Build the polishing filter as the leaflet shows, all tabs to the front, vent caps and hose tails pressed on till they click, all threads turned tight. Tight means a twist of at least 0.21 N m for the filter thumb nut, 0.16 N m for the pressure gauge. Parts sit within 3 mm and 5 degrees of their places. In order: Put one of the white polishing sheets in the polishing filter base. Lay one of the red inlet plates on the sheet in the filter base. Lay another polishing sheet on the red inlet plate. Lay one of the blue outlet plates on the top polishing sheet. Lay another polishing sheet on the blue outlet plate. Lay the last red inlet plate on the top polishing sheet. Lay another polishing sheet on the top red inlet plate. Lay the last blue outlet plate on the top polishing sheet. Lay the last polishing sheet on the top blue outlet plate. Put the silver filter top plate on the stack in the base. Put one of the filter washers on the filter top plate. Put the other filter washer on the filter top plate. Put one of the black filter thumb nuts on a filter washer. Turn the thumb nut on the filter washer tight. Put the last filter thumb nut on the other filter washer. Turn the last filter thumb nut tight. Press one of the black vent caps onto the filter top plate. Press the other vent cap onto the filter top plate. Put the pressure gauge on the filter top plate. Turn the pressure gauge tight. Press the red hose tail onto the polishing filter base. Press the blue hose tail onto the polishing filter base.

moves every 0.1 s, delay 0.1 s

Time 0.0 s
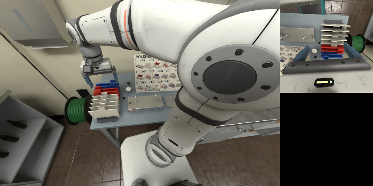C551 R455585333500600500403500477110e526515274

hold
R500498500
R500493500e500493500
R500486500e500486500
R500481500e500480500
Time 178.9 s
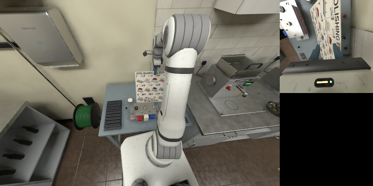C551 R530620403500600500501500600041e529525318

B501500500
B506500500
B515500500
B520500500
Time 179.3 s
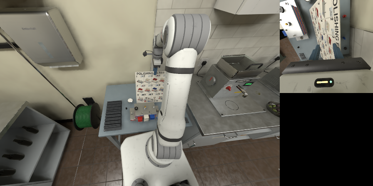C550 R529620403500600500501500600041e529525317

B517500500
hold
hold
hold
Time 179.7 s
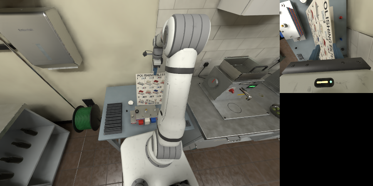C550 R529620403500600500501500600041e528525318

hold
hold
hold
hold
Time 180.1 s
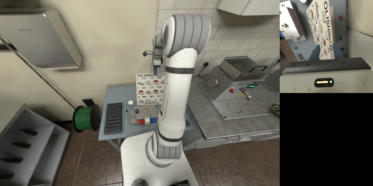C551 R529620403500600500501500600041e528525318

hold
hold
hold
R509500507500480500500
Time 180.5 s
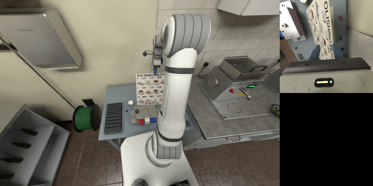C551 R529620403500600500501500600041e529525317

R518500515500460500500
R522501520500451500500
R522501519500451501500
R521501518500451501500
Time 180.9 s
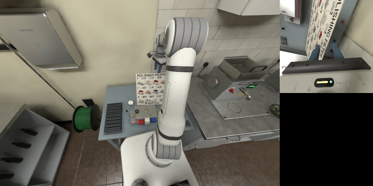C551 R538620410500600499440500580041e532529324

R521501519501451500500
R520504519501451500500
R518506518500451500500
R517508518500451500500
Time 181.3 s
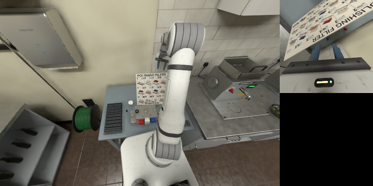C551 R546622418499600500402500520041e535534331

R516510518501451500500
R515514518501451500500
R515518518500451500500
R518527519500454500500
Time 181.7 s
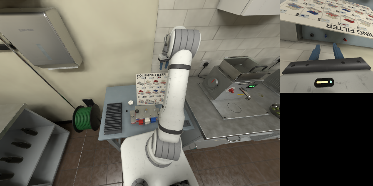C551 R552627425500600500409500458041e538539337

R521537519500460500500
R522544515501472500500
R523548512501484500500
R523549509501493500500
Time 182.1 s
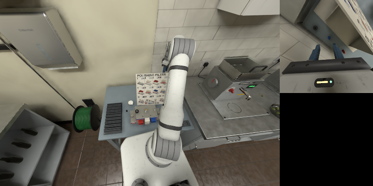C551 R561643432500600499441499419041e543549346

R522550507
R522550507
R522549507500502499500
R522548508500512499500
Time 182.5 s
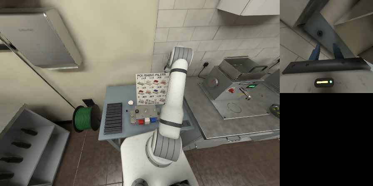C551 R570664435500600500444499417041e549562355

R521546508500523500500
R516538507501526500500
R510527504501522500500
R504513501500513500500
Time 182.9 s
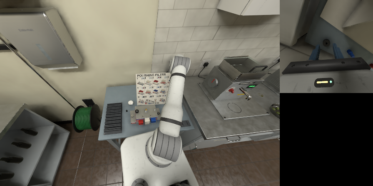C551 R578682438500600500422499438041e554577361

R501504501
hold
hold
hold
hold
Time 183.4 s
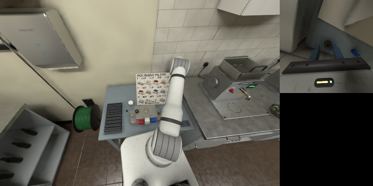C551 R579685439499600499417499444041e556580362

R497505499
R495512499501500499500
R496516499
R498515500
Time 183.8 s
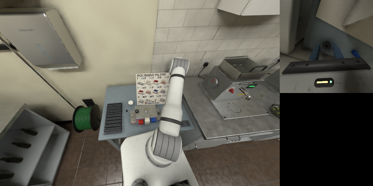C551 R577688439500600500417500444041e555581362

R500509500
hold
hold
R500499500500500500460
R500500500
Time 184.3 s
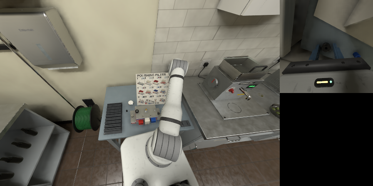C551 R577691439500600500417500444041e555583363

hold
hold
hold
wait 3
R500488500
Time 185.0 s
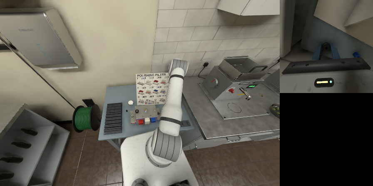C551 R577691439500600500417500444028e555583363

R501474499500497500500
R506460495500482500500
R512454491500466500500
R511448491499465501500
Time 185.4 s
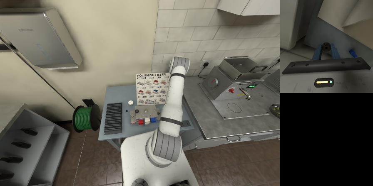C551 R578682438501600500424501435028e555577361

R506446494499472501500
R502445496500479500500
R501445497500484500500
R500444497500487500500
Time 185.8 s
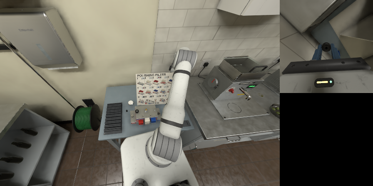C551 R581659435500600500458500409028e555564354

R500445497500487500500
R498445496500486500500
R496446493499485500500
R489452484499481500500
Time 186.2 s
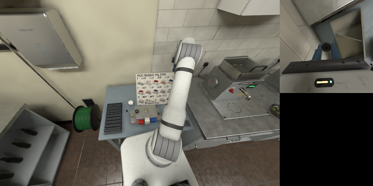C551 R581635434500600501478501403028e553554348

R482460475500476500500
R474474465500474500500
R469488458500473501500
R467500456499473501500
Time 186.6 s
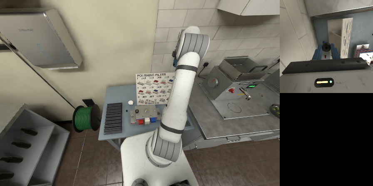C551 R572618421500600500515500401028e545537332

R467506456499474500500
R466512458500475500500
R465516461500475500500
R464521464499475501500
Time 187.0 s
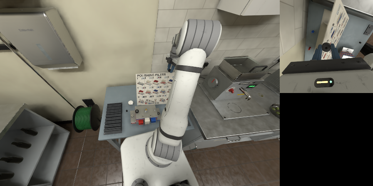C551 R558622403500600501552500414028e538526318

R464525468499475501500
R464530472500476500500
R464534474500477500500
R465535476500477500500
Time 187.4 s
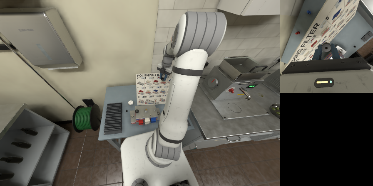C551 R544632391500600500576500435028e533524314

R465536478500477501500
R465536478500477501500
R467534479500479500500
R475528483500484500500
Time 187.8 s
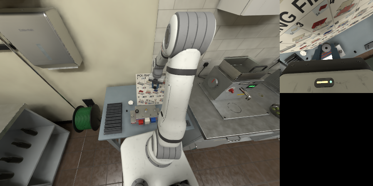C551 R527649380500600500595500469028e527525316

R484522489500489501500
R493512495
R498504498
R500500500500500500500
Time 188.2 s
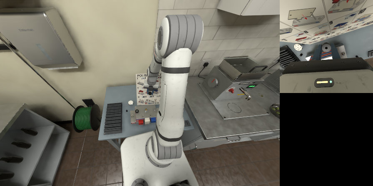C551 R521657376500600500598500482028e525526318

hold
hold
B493500500
B482500500
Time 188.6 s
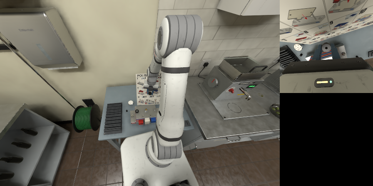C551 R521657377500600500598500482028e525526319

B471500500
B462500500
B455500500
B453500500
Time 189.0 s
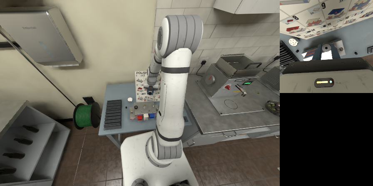C551 R521657376500600500598500482028e525526318

R500499499 B455500500
B460500500
B469500500
B482500500
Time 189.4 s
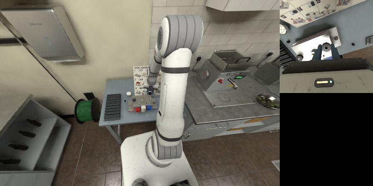C550 R521657377500600500598500482028e525526318

hold
hold
hold
hold
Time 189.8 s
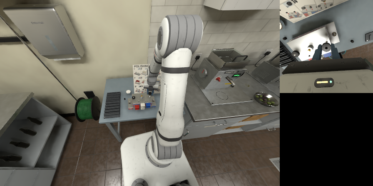C551 R521657376500600500598500482028e525526318

hold
hold
hold
hold
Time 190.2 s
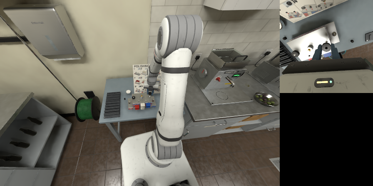C551 R521657377500600500598500482028e525526319

R500506499
R501512499
R501512499
R500507500
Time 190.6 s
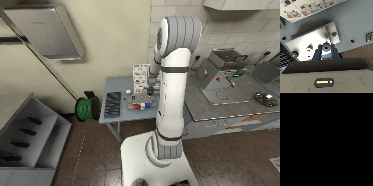C551 R521660376500600500598500482028e525528321

R500505499
R500505500
hold
hold
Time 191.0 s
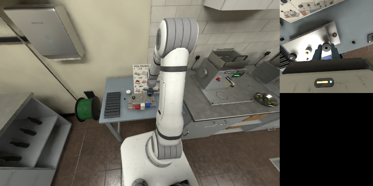C551 R521663376500600500598500482028e525528323

hold
hold
hold
R500505499
